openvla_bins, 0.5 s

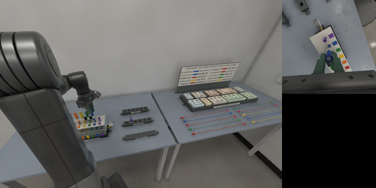R -311 109 667, 0 82 57, -18 57 -80, 18. Base. Camera 692, 0 -83 -56

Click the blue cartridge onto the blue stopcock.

128 136 132 128 128 128 0 128 128 128
